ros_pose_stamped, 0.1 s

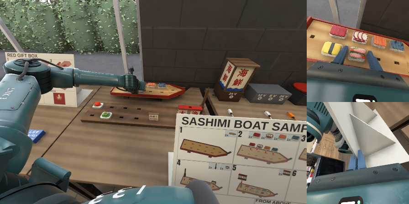R 337 -363 907, -47 77 -44, 83 21 -51, 3. L 646 318 834, 75 19 -64, 24 -97 0, 59. Base. Head 20 40. Camera 110 29 1219, 72 26 -64, 34 -94 0
right_pose: {position: {x: 0.3370, y: -0.3630, z: 0.9068}, orientation: {x: -0.618, y: -0.581, z: -0.110, w: 0.518}}
right_gripper: {position: 0.0028}
left_pose: {position: {x: 0.6459, y: 0.3178, z: 0.8342}, orientation: {x: -0.898, y: -0.110, z: -0.423, w: 0.052}}
left_gripper: {position: 0.0587}
base: {forward: 0.0000, left: 0.0000, turn_left: 0.000}
head: {pan: 0.346, tilt: 0.691}

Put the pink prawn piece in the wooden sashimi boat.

right_pose: {position: {x: 0.3367, y: -0.3630, z: 0.9074}, orientation: {x: -0.616, y: -0.580, z: -0.111, w: 0.521}}
right_gripper: {position: 0.0004}
left_pose: {position: {x: 0.6434, y: 0.3190, z: 0.8632}, orientation: {x: -0.898, y: -0.111, z: -0.423, w: 0.052}}
left_gripper: {position: 0.0581}
base: {forward: -0.0001, left: 0.0000, turn_left: 0.000}
head: {pan: 0.345, tilt: 0.690}
